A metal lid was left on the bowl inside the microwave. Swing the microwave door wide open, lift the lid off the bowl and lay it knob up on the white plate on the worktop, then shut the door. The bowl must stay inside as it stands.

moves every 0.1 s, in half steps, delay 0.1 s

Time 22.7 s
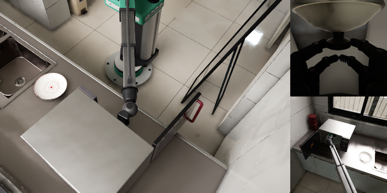C559 R466753329451504413587500451043t518471646i518530646m482507641r482492641e495750408

R517498533
R525498551
R530500563
R533500578
R534498590
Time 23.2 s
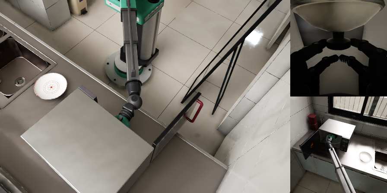C559 R473753344451504413587500451043t518471646i518530646m482507641r482492641e501750422

R536498597500498500500
R531500602
R527502603502498500500
R523506602502498499500
R515504602
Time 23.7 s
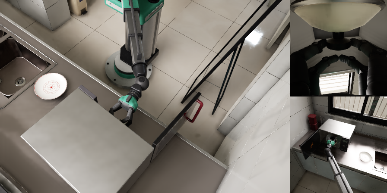C559 R481754369452505412588500452043t518471646i518530646m482507641r482492641e506750445

R508500605
R504502604502498500500
R498502604
R482506603502500499500
R468506599502502499500
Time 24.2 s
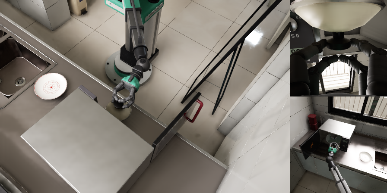C559 R482754398453506412588500453043t518471646i518530646m482507641r482492641e507750474

R456502590
R440502586500504498500
R426506577502506499500
R421504563
R414500551500504500500
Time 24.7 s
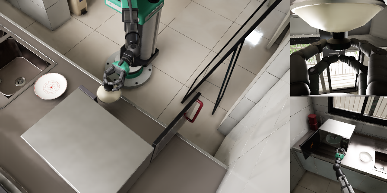C559 R466756421451509413587500451043t518471646i518530646m482507641r482492641e496750498

R405502545500506498500
R401506536502506499500
R400502530502506500500
R397502525502506500500
R398506521502506499500
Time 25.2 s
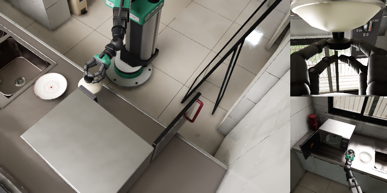C559 R437757433447510416585500447043t518471646i518530646m482507641r482492641e472750509

R397502517500506498500
R398502515500506498500
R396506514502506499500
R396502512502506500500
R398500513500506500500
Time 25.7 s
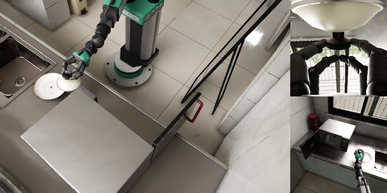C559 R408758437443512419582500442043t518471646i518530646m482507641r482492641e450750511

R405500512500506500500
R415500513500506500500
R430500508
R445500507500504500500
R462500505
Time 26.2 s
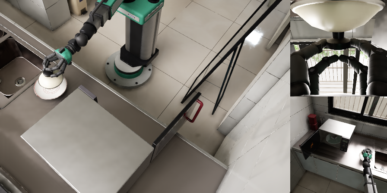C559 R387758439440512421580500439043t518471646i518530646m482507641r482492641e435750511

R483498502
hold
R500500500
hold
hold
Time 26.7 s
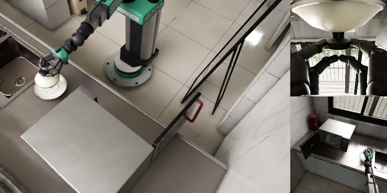C559 R384758440439512422579500439043t518471646i518530646m482507641r482492641e431750511

hold
R500508502e500510502
R500524502e500526502
R500540500e500538500
R500552500e500544500
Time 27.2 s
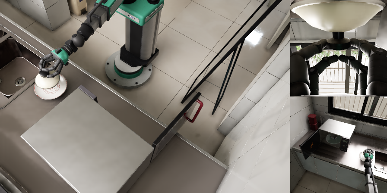C559 R384762440439512422579500439043t518471646i518530646m482507641r482492641e431753511

R500554500e500544500
R500550500e500544500
R502548500e500544500
R502544500e500544500
R500534500e500542500
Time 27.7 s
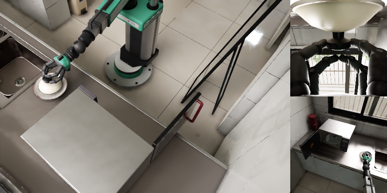C559 R384776440439513422579500439043t518471646i518530646m482507641r482492641e431768511

R500518500e500524500
hold
hold
hold
hold
Rt500509498i501486497
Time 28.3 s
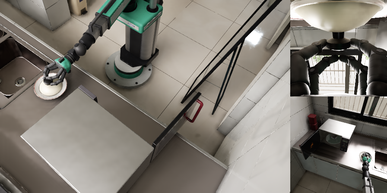C559 R384778440439512422579500439043t518471646i518530646m482507641r482492641e431771511

Rt500502500i500498500
Rt500499500i500501500m500501500r500499500
Rt500498500i500502500m500503500r500497500
Rt500496500i500503500m500504501r500496501
Rt500494500i500506500m500511502r500489502
Rt500489500i500511500m500524504r500476504
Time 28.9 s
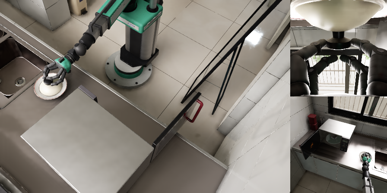C559 R384778440439512422579500439050t518467647i518533647m482510641r482489642e431771511

Rt500493500i500507500m500524504r500476504
Rt500498500i500502500m500519503r500481503
Rm500511502r500490502
Rr500495501
Rr500497500
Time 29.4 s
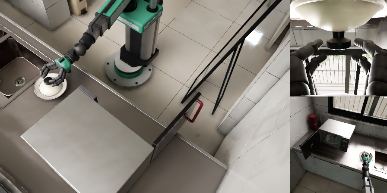C559 R384778440439512422579500439063t518461647i518540647m482537646r482463647e431771511

hold
Rm500501500
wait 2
R500494500e500492500
R500482500e500482500
R500470500e500470500
R500460500e500462500
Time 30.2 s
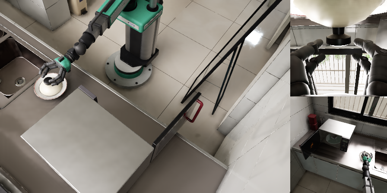C559 R384775440439512422579500439063t518461647i518539647m482539647r482461647e431767511

R500452500e500458500
R500444500e500456502
R500446500e500456502
R500450500e500456500
R500452500e500456500
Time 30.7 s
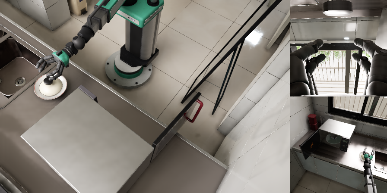C559 R384761440439511421579500439063t518461647i518539647m482539647r482461647e431755511

R500450500e500456500
R500450500e500458500
R500452500e500456500
R500454500e500458500
R500450500e500456500
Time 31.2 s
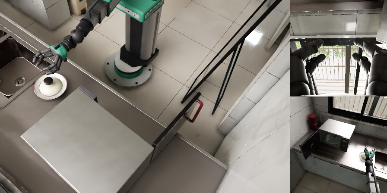C559 R384749440439511421579500439063t518461647i518539647m482539647r482461647e431742511

R500452500e500456500
R500452500e500456500
R500450500e500456500
R500452500e500456500
R500452500e500456500
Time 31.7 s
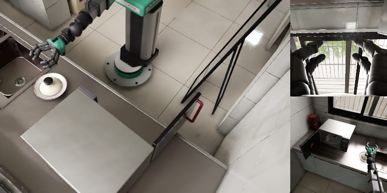C559 R384737440439510421579500439063t518461647i518539647m482539647r482461647e431732511

R500452500e500456500
R500458500e500458500
R500468500e500460500
R500480500e500474500
R500492500e500490500
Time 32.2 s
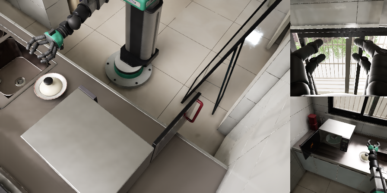C559 R384727440439512422579500439063t518461647i518539647m482539647r482461647e431719511

hold
hold
R525506498502500499500
R552514496505500495500
R577524496510500492500
R590530493513500491500
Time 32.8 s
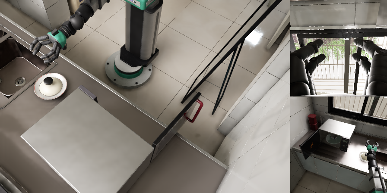C559 R391729439439516422579500438062t518461647i518539647m482539647r482461647e440719510

R597534490513500489500
R596536492515500489500t500501500i500499500m500499500r500501500
R598538493515500487500t500505499i500493499m500493499r500507499
R598538493515500487500t500503500i500497500m500498500r500503500
R596540494517500488500t500505499i500494499m500494499r500506499
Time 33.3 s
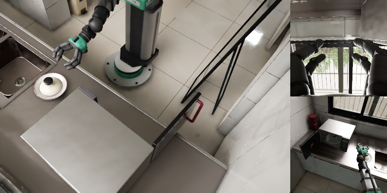C559 R418739437441532425579500438057t518464646i518536647m482536646r482464646e461719507

R599542491518498486500t500501500i500499500m500499500r500501500
R599542491518498486500m500499500r500500501
R596540492518500486500i500499500m500499500r500500501
R598540493518500486500t500504499i500494499m500494499r500506499
R598538493518500486500t500503500i500498500m500498500r500503500
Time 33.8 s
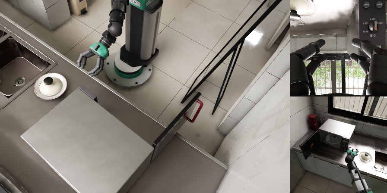C559 R443749436446548431579500438053t518465646i518534646m482534646r482466647e477719503

R597534490515500487500t500504500i500495500m500495500r500506499
R598532493515500487500t500501501i500499501m500500501r500501501
R600532493515500487500t500502500i500496500m500496500r500504500
R598528493515500489500t500507499i500490498m500490498r500510498
R604526488513498489500t500502500i500497500m500497500r500503500
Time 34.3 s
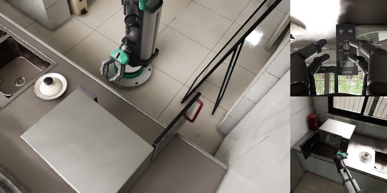C559 R473759434453565441578500438043t518470646i518528646m482528646r482472646e501719494

R606524488513498489500t500506499i500492498m500492498r500508498
R601518489510500492500t500500501i500503501m500503501r500496501
R604516488508500492500t500502501i500501501m500501501r500498501
R604512488508500494500t500501500i500498500m500498500r500502500
R601510489507500496500t500502501i500499501m500499501r500501501
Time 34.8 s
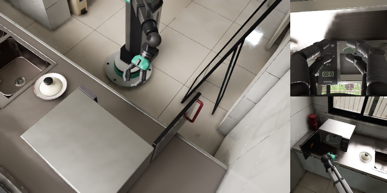C559 R499764431458574447578500438034t518474646i518524646m482524646r482476646e518719488

R604508488505500495500t500504499i500495499m500495499r500505499
R606508488505500495500t500502501i500499501m500499501r500501501
R604506486t500503499i500496499m500496499r500504499
R606504486503500497500t500507498i500490497m500491497r500510497
R606504486503500497500t500502500i500498500m500498500r500502500
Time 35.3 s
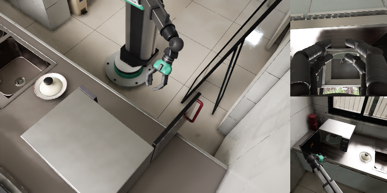C559 R528767428460577450578500438027t518478647i518521646m482521646r482479646e543719481

R605504484t500505499i500494499m500494499r500506499
R604502480t500498501i500503502m500503502r500498502
R604500478t500504499i500495499m500495499r500505499
R602502477500502498500t500501501i500501501m500501501r500499501
R601502473t500501500i500497500m500498500r500502500
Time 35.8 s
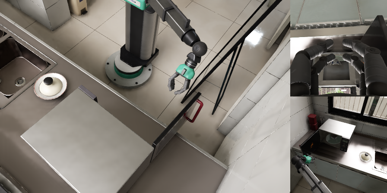C559 R560767422461578452578500437015t518483646i518515645m482515645r482485645e574719473

R600500462t500505498i500492497m500492497r500508497
R598500453t500499500i500501500m500501500r500499500
R588500449502502500500t500503499i500497499m500497499r500504499
R582500439t500499502i500503503m500502503r500497503
R573500425t500501500i500499500m500499500r500501500
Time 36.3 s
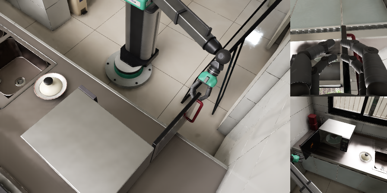C559 R584767412460579453577500436011t518485645i518512645m482512645r482488645e594719462

R563502416500502498500t500506498i500491497m500491497r500509497
R543502407t500501500i500498500m500499500r500502500
R522500400t500504499i500493498m500493498r500507498
R492498397498500500500t500497502i500503502m500503502r500497502
R471498407i500505502m500505502r500495502
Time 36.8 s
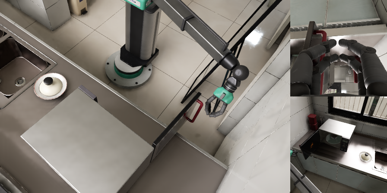C559 R598768388460579454576500435003t518489645i518508645m482508645r482492645e609719437

R457498432
R458500459500500500500t500499501
R473498483
hold
hold
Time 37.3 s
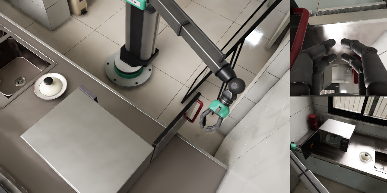C559 R589768372460579453576500435010t518487647i518512647m482513646r482488647e601719422

R500500500
R498500501
R489500510
R481500520
R476500525
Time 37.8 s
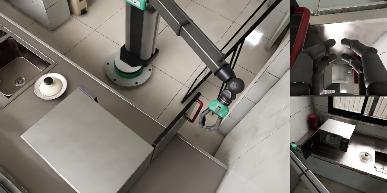C559 R588768373460579453576500435010t518487647i518512647m482513646r482488647e600719423

R473500528
R468500531500498500500
R461498536
R451500542500498500500
R442500546500496500500
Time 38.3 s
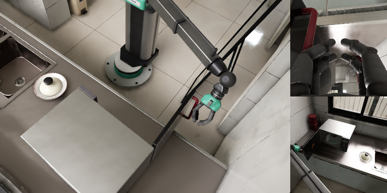C559 R580768381460579453576500435010t518487647i518512647m482513646r482488647e592719432

R435500546500496500500
R434500542500496500500
R429500539
R426500534500498500500
R426500527500496500500
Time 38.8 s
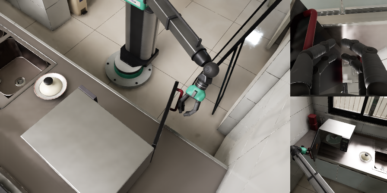C559 R560768394462579451579500438010t518487647i518512647m482513646r482488647e570719447

R425500523
R422500518500498500500
R423500512500496500500
R421500506
R419502505502498500500
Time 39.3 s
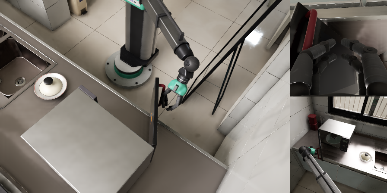C559 R541768399464579450581499441010t518487647i518512647m482513646r482488647e554719453

R421500495500496500500
R422498490
R420498483500496502500
R418498480
R426500474500496500500
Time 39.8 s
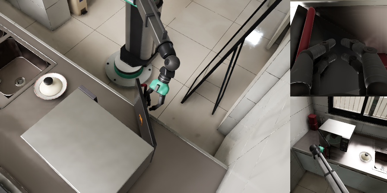C559 R519767397465579449582500443010t518487647i518512647m482513646r482488647e533719453

R429500471
R429500471500498500500
R435500470500496500500
R441500472
R447500471500498500500
